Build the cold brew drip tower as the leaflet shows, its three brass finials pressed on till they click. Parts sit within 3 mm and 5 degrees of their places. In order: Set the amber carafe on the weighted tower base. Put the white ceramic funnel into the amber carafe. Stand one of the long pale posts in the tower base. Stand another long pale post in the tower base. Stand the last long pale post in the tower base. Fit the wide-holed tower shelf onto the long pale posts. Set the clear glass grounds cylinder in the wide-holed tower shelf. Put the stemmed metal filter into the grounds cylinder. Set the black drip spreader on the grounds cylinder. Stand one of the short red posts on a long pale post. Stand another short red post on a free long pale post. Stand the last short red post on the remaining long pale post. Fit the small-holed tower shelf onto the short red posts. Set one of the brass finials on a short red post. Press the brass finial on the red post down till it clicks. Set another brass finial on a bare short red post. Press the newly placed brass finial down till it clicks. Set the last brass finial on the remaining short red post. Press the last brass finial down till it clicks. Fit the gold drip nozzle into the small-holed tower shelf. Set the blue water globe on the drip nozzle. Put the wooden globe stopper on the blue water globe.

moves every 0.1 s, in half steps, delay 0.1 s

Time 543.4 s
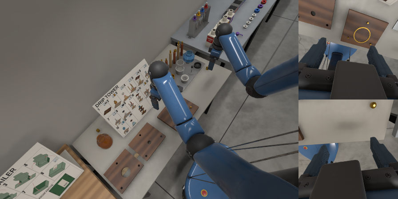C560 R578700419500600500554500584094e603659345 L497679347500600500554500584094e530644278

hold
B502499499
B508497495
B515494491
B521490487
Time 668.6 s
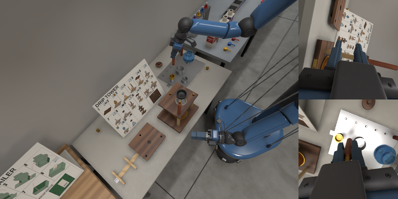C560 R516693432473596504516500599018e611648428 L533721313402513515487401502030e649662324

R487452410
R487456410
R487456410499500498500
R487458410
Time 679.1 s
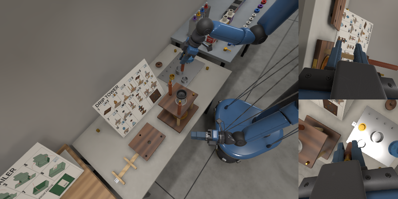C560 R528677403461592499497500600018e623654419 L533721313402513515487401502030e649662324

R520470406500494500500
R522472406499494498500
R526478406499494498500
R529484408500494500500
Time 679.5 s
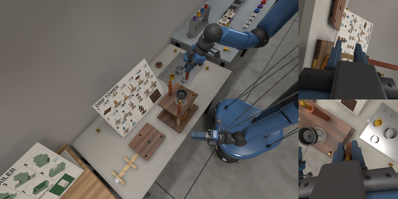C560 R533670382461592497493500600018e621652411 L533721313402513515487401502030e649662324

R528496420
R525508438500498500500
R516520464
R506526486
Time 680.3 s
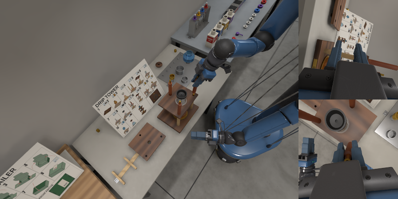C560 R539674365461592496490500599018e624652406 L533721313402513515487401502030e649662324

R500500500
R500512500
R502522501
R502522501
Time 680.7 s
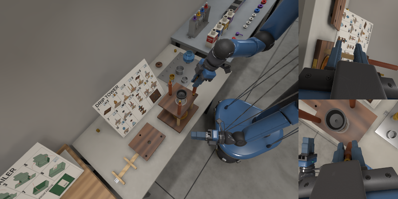C560 R539676365461592496490500599018e625653407 L533721313402513515487401502030e649662324

R502516501
R500514500
R500514500
R500514500
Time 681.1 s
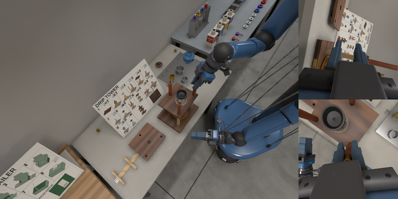C560 R539679365461592496490500599018e626653407 L533721313402513515487401502030e649662324

R500512500
R500508500
hold
hold
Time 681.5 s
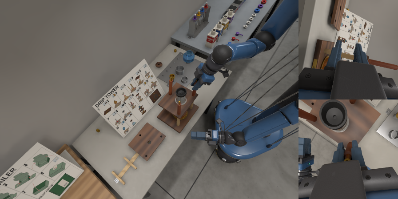C560 R539682365461592496490500599018e626654408 L533721313402513515487401502030e649662324

hold
R502500501500500500513
hold
R500500500
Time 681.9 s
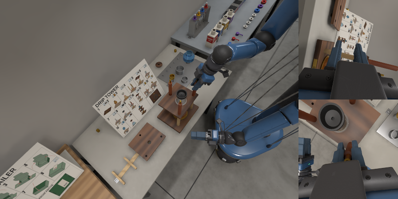C560 R539682365461592496490500599018e626654408 L533721313402513515487401502030e649662324

hold
hold
hold
hold
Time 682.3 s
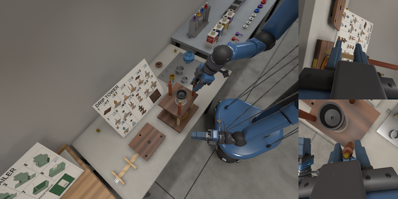C560 R539682365461592496490500599031e626654408 L533721313402513515487401502030e649662324

hold
hold
hold
hold
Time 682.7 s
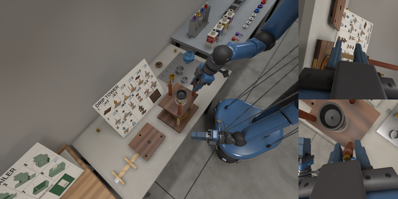C560 R539682365461592496490500599031e626654408 L533721313402513515487401502030e649662324

hold
hold
hold
hold
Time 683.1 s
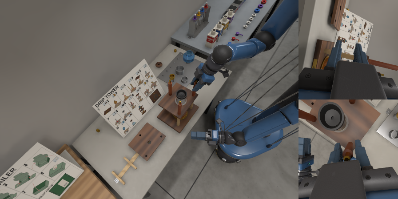C560 R539682365461592496490500599031e626654408 L533721313402513515487401502030e649662324

R500480500500500500540 L500490485500500500520
R500458500500500500540 L498480467499500498500
R500444500500500500540 L496468445499500496500
R500438500500500500540 L495458428499500496500
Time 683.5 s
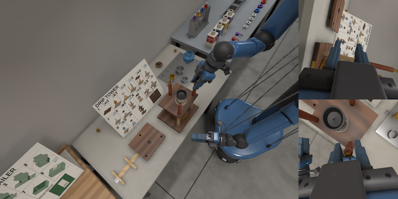C560 R539676366461592496490500599036e625653407 L533718308402514516486401502041e650662324

R500436500500500500540 L494456425501500496500
R500436500501496502536 L496460430500500494500
R504436505500486508500 L496470447
R508438512498478515500 L498480465499500498500
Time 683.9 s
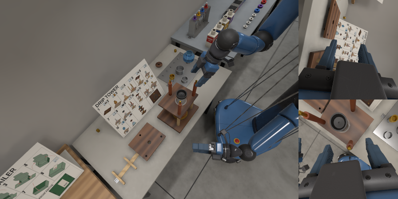C560 R540660366459591494485500599089e621650405 L532709291403518516482402503050e647662324

R512448517495474518500 L500490485
R517456522495470518500 L501494496
R518464524494470516500
R518470524493472517500
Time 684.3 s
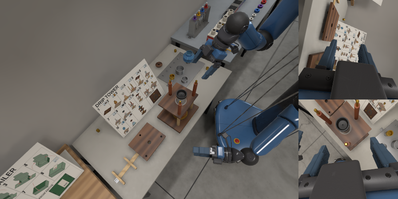C560 R542651370450585482466500594094e624653408 L532707289403519516481402503050e646663324

R518472524491472517500
R520474523491470517500
R521476523490470516500 L501500502
R522476525490470516500
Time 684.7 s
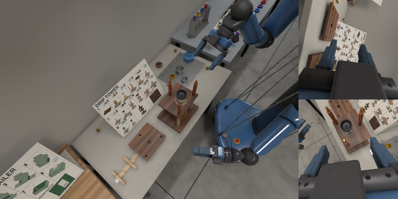C560 R547645375446576465446500584094e630657416 L532707289403519516482402503050e646663324

R525476526488472516500
R525476526488472514500
R525474526487470512500
R527472527485470513500
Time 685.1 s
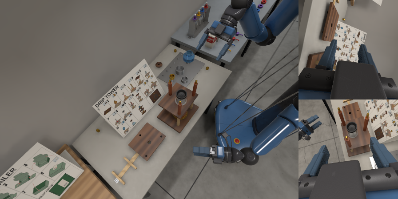C560 R552639381448566446428500570094e635659423 L532707289403519516482402503050e646663324

R528470529485472511500
R528468529486476510500
R524472524490480507500
R518478518493486504500
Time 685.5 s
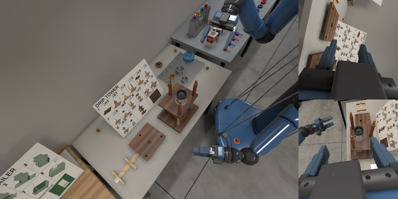C560 R558632387455555430416500554094e638660428 L532707289403519516482402503050e646662324

R509486510
hold
hold
hold
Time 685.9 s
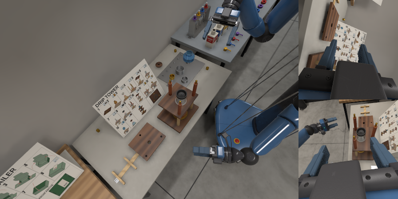C560 R560630389457553427414500550094e637660429 L532708289403519516482402503050e646662324

hold
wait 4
B500502498
R500500500 L501500502 B499507493
B498514485
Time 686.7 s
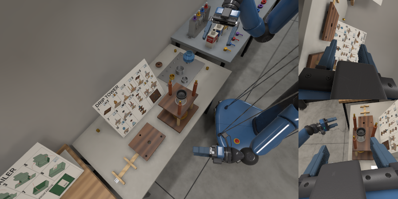C560 R560630389457553427414500551094e637660429 L531707290403519516482402503050e646662324

B498522477
B497530470
B496536464
B496541459
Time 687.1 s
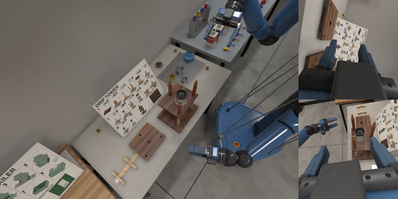C560 R561630387451553430418500557094e640660422 L525707290405519524482402504050e643662317

B497545454
B497548451
B496550449
B496551448
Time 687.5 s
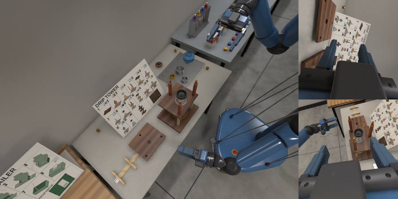C560 R562630382442553438427500569094e646660406 L513707292409519537483402507050e633662301

B496551447
B496550449
B496547452
B497543455
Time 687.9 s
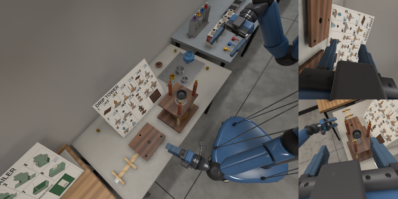C560 R563630376433553448439500579094e649660387 L499708295416519551484402509050e620662286

B497539460
B497533466
B497527472
B498520479
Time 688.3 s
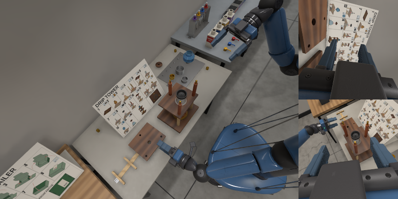C560 R562630373427553457449500586094e649660372 L490708300423519561485402511050e608662275

B498513487
B499505494
hold
hold
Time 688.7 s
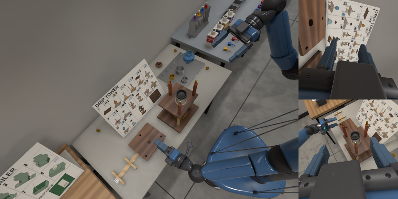C560 R562630372426553459452500588094e649660367 L487708301425519563485402512050e603662272

hold
hold
hold
hold
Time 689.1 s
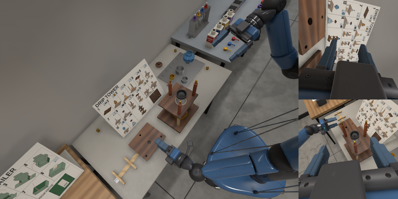C560 R563630372426553459452500588094e649660367 L488708301425519563486402512050e604662272

R500508500e500508500 L500508500e500508500
R501522501e500524500 L501522501e500524500
R501538501e501538499 L501536501e500536500
R500548500e506542497 L500548500e497542500
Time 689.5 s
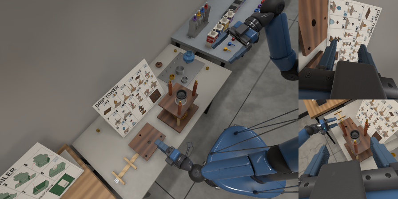C560 R563634372426553459452500588094e650662367 L488711301425519563486402512050e603665272

R500552500e507544495 L499552499e494542500
R500544500e501542499 L499544499e497542500
R500540500e500540500 L500540500e500540500
R500538500e500540500 L501538501e500540500
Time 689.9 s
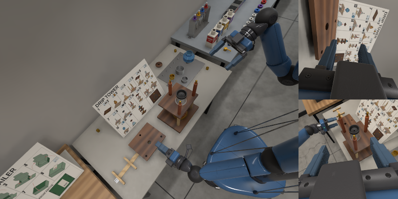C560 R562645372426553459452500588094e651672366 L487722301425519563486402512050e603674272

R500530500e493538505 L501528501e506540500
Re489524506 L500514500e507528501
hold
hold
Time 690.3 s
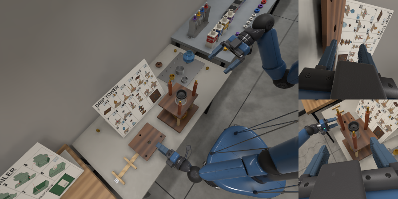C560 R562650372426553459452500588094e649679367 L487727301425519563486402512050e604682272

hold
hold
L500518494
L501538490500498500500
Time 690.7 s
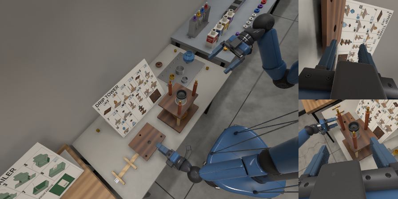C560 R563649372426553459452500588094e649679367 L488729301425519563486402512050e603682272

L499544489
L497542494
L492532503
L488522511
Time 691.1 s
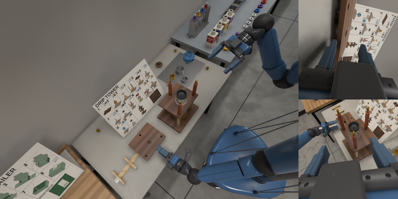C560 R562650372426553459452500588094e649679367 L487737300424518563486402512050e597682271

L484510512
L482504514
L484500515
L484498515
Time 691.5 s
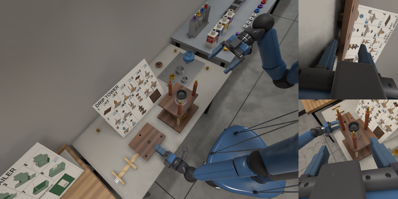C560 R562650372426553459452500588094e649679367 L483739303424519563486402512050e593682271

L485500513
L485500513
L490500508
hold
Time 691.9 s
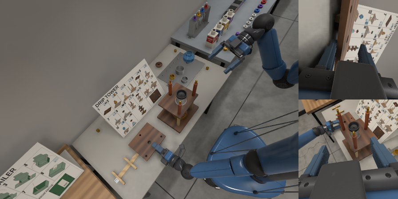C560 R562650372426553459452500588094e649679367 L480739306424519563486402512050e590681271

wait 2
L500498500500500500460
L500498500500500500460
L500500500500500500460
hold
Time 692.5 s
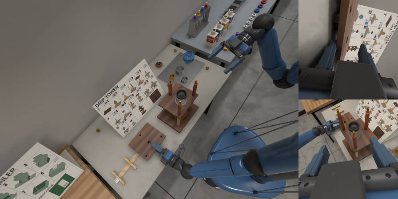C560 R562650372426553459452500588094e649679367 L480739306424519563485402512045e589681271

L500500500500500500463
hold
hold
hold
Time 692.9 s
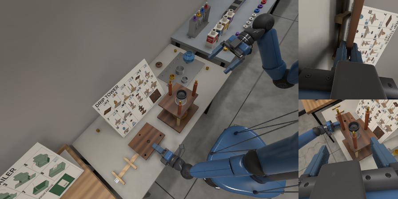C560 R562650372426553459452500588094e649679367 L480739306424518563486402512013e589681271

hold
L501504499
L501496499
L501478499
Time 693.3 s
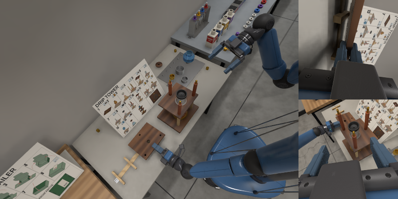C560 R562650372426553459452500588094e649679367 L480738306424517563487402511012e590681271

L500454500499498501500
L500432503499500510500
R503500500 L503414508501500517500
L505398515501498523500
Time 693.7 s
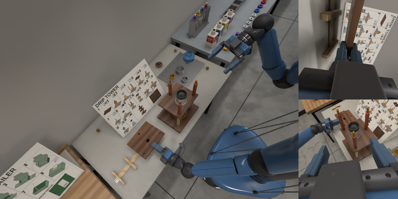C560 R562650372426553459452500588094e649679367 L480730306424518562487402513012e596682271

L511394524500498524500
L518394530501498523500
L524396533504498522500
L529398534504498522500
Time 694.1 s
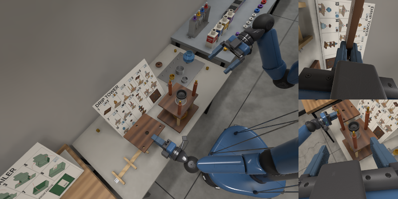C560 R562650372426553459452500588094e649679367 L482707311421506561503401513012e606682271

L533400535505498521500
L536400535507498520500
L539404535508498518500
L543406536511498515500
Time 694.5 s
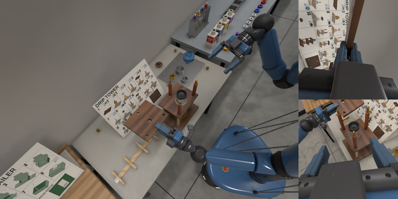C560 R562650372426553459452500588094e649679367 L489685318420492559518402510012e614681269

L547408537511500512500
L550408537512500511500
L556412537512500508500
L560418538513500504500
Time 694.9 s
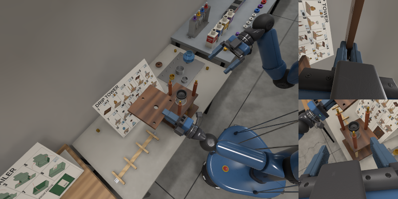C560 R562650372426553459452500588094e649679367 L501663328420479556527404502012e622679261

L557430538514502499500
L551450536510504495500
L547464535508504491500
L549476542505506486500
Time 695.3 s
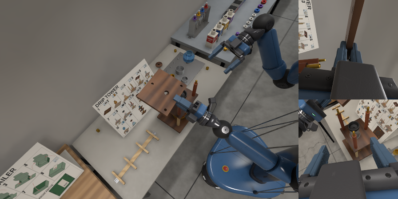C560 R563650372426553459452500588094e649679367 L512651335420476555526403494012e622678254

L561496555499510480500
L567522563495514476500
L558550558492512476500
L540562542489510482500
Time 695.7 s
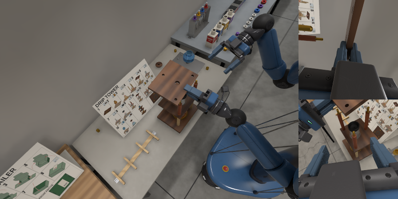C560 R562650372426553459452500588094e649679367 L525651346421489560509401494012e616677248

L519556520491506489500
L506538505496502496500
L500518500
hold
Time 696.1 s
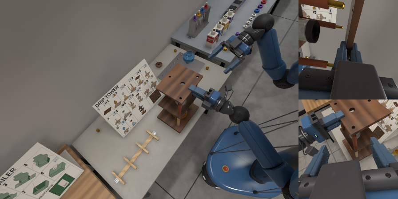C560 R562650372426553459452500588094e649679367 L531663352423500564499400500012e614677246

hold
L500504497
L498510496
L498512496500500503500
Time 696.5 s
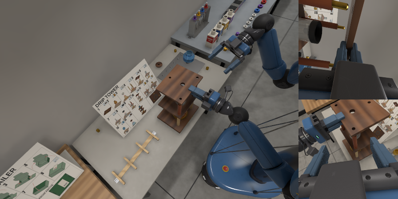C560 R562650372426553459452500588094e649679367 L531664352423500564499400500012e614677245

L499510499
L500508500
L500508500
hold
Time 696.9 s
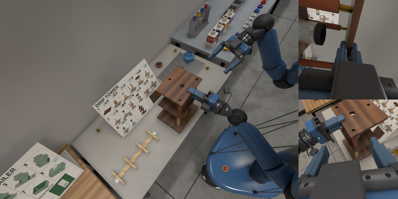C560 R562650372426553459452500588094e649679367 L530667352423500564500400500012e615677245

hold
hold
L500508500
L500518500
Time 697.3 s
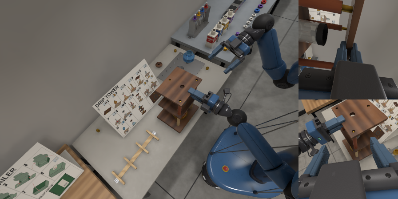C560 R562650372426553459452500588094e649679367 L530667352423500564500400500012e615677245

L500518500
L500514500
L501506499
hold
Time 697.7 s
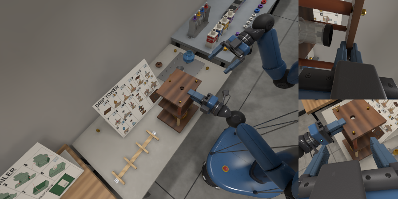C560 R562650372426553459452500588094e649679367 L530671352423500564500400500012e615677245

L500498500
hold
L500500500500500500518
hold
hold
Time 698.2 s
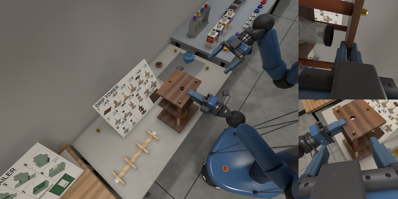C560 R562650372426553459452500588094e649679367 L530672352423500564500400500012e615677244

hold
hold
hold
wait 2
L515498487500500500511
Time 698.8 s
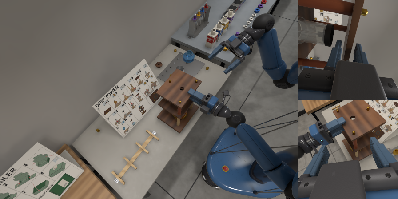C560 R563650372426553459452500588094e649679367 L530672352423500564500400500030e615677244

L528496475
L531490474501500501500
L526476483503502503500
L519446491507502507500
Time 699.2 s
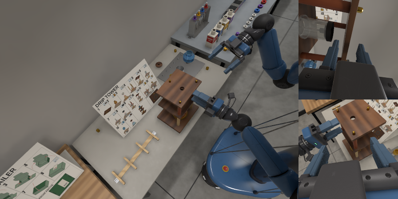C560 R563650372426553459452500588094e649679367 L536670347423499564501400500041e616674238

L515416498512504511500
L511396502514504518500
L507390504513504525500
L503390506511504529500
